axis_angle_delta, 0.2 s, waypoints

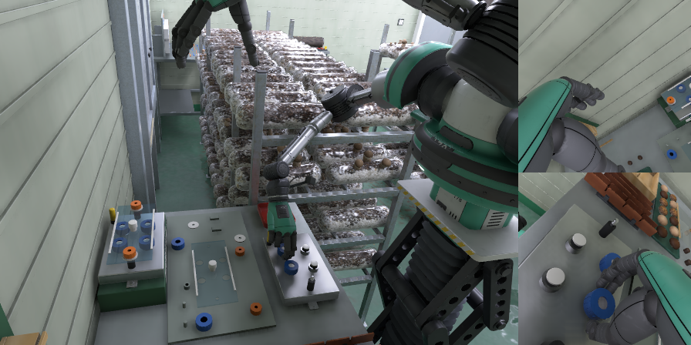R 325 -193 54, 1 0 -100, 1 100 0, 41, tips 15 19 125, 24 75 126, 7 75 126, -10 40 61, -22 40 55. L 533 -51 605, 0 0 -100, -100 0 0, 96, tips 15 12 123, 21 -106 124, 4 -106 125, -13 -107 122, -28 -104 102. Base. Camera 603 526 720, -22 -85 -48, -97 22 6

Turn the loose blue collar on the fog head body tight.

right position: -0.1 0.2 0.1; rotation: 0.00 0.00 1.00 29.5; gripper: 4.1; thumb: 0.0 0.0 0.0; index: 0.0 0.0 0.0; middle: 0.0 0.0 0.0; ring: 0.0 0.1 0.4; little: 0.1 0.0 0.4
left position: 0.0 0.1 0.0
base: 0.0 0.0 0.0
